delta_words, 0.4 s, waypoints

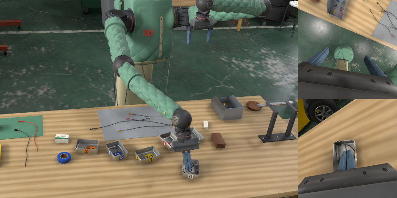R 255 1095 1255, 20 82 -53, -98 19 -8, 2. L 329 779 1922, 0 100 0, -92 0 -39, 110. Camera 1123, 4 52 85, 100 -8 0

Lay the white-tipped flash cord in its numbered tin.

R right 5 down 4 away 21 tipaway 5 tipleft 2 open 1 L right 0 tipaway 0
